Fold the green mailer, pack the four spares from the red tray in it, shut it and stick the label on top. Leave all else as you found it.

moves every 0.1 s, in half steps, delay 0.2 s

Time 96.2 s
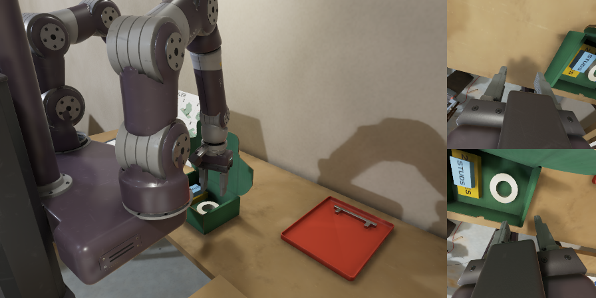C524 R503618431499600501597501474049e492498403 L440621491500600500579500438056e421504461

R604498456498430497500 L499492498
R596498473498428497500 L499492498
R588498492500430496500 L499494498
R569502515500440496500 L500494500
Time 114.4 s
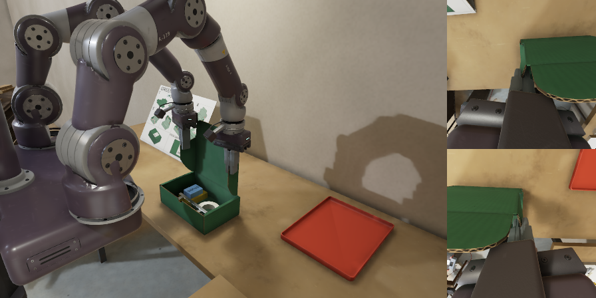C524 R508606445501600500572499430005e479500405 L471607482500600500567500426005e427503456

R489498513501546502500 L513498490499454498500
R502496492501502502500 L492496502499498498500
R513490476500466500514 L475490513500534500514
R521482469500444500500 L468482521500556500500
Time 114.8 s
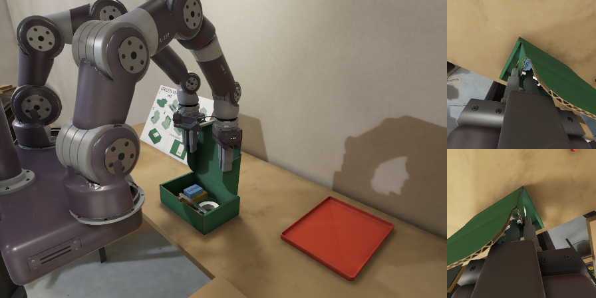C524 R506606448500600500544500410014e478500407 L474607480500600500588500453014e428503455

R520468474500448500518 L475470520500552500518
R512454486500468500500 L485454514500532500500
R502438496501462495500 L482454520501512502509
R491424501504432488500 L465466542
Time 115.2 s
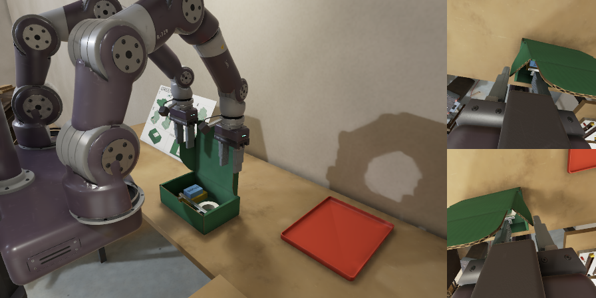C524 R510600443500600500571500429046e479497402 L470601484501600500568499427046e423499456

R486422508507406484500 L456486559500496500508
R490430522506396483500 L459500568500494500500
R495448538503394482500 L474520569500496500507
R501466556501394483500 L489538567
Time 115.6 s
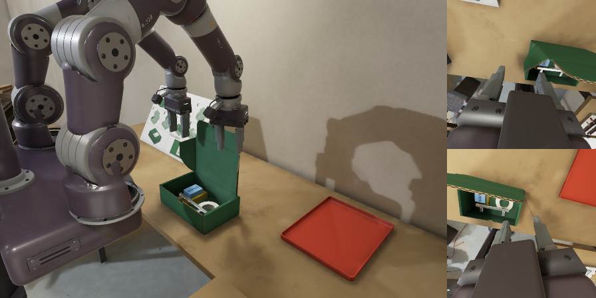C524 R508585445508599507598494482046e471489394 L462597495501600499569499428063e419498460

R503476563501396483500 L500556554501500502505
R502478566501394483500 L503570536
R500482551502418485500 L503560517
R497490523502458492500 L501532502
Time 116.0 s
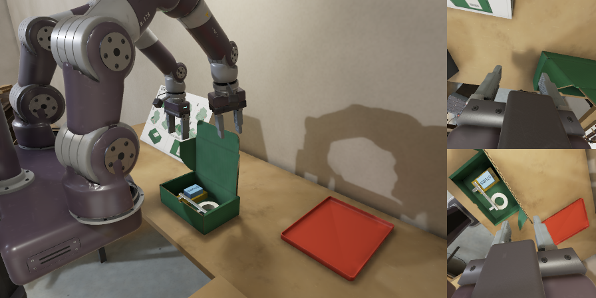C524 R509579458511598516582482554046e471489397 L461608506500600499569499428075e423506469

hold
R500496496
R501498497
hold
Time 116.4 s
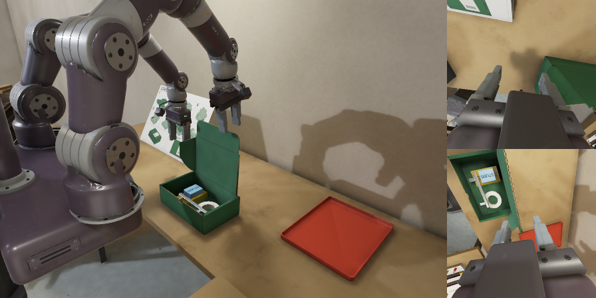C524 R508578461511598519570479568046e471489398 L461612507500600499569500428075e424508471

hold
R499500498
R499500498
L499498498
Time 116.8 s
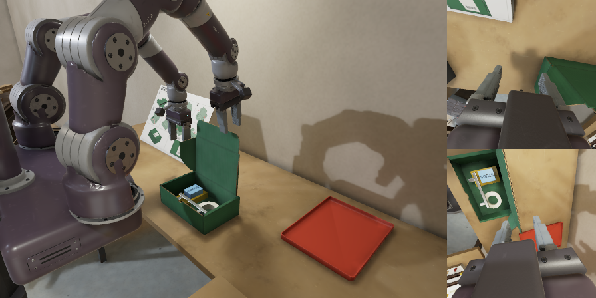C524 R509578461511598519570479568046e471489398 L462612507500600499569500428075e424508471

hold
hold
R499520498
R498542497500500500490
R497548495
